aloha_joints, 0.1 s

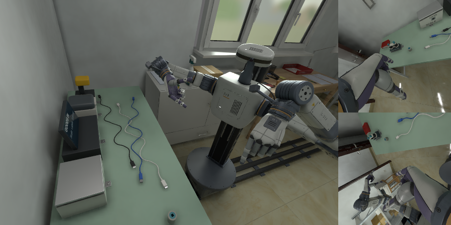R joints 108 57 -83 100 -34 52 -67, 519 -82 299, -9 97 22, 39 24 -89, 72, tips 15 -12 123, 16 105 124, 6 44 75, -10 40 67, -22 39 60. L joints 112 46 -71 91 80 -98 43, 577 240 247, 0 0 -100, -100 0 0, 72, tips 15 12 123, 15 -105 124, 6 -44 75, -10 -40 66, -21 -39 60. Torso joints 525. Base. Camera 1059 264 638, -64 -51 -58, -68 73 11
[1.948, 0.804, -1.244, 1.595, 1.388, -1.704, 0.750, 0.75, 0.015, 0.012, 0.123, 0.015, -0.105, 0.124, 0.006, -0.044, 0.075, -0.010, -0.040, 0.066, -0.021, -0.039, 0.060, 1.890, 0.994, -1.455, 1.747, -0.601, 0.913, -1.172, 0.75, 0.015, -0.012, 0.123, 0.016, 0.105, 0.124, 0.006, 0.044, 0.075, -0.010, 0.040, 0.067, -0.022, 0.039, 0.060, 0.525, 0.000, 0.000, 0.000]

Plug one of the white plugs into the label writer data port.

[1.948, 0.804, -1.245, 1.595, 1.388, -1.704, 0.750, 0.75, 0.015, 0.012, 0.123, 0.015, -0.106, 0.124, 0.006, -0.044, 0.075, -0.010, -0.041, 0.066, -0.021, -0.039, 0.060, 1.914, 1.025, -1.542, 1.727, -0.317, 0.715, -0.920, 0.75, 0.015, -0.012, 0.123, 0.016, 0.106, 0.124, 0.006, 0.044, 0.075, -0.010, 0.040, 0.067, -0.021, 0.039, 0.060, 0.525, 0.000, 0.000, 0.000]
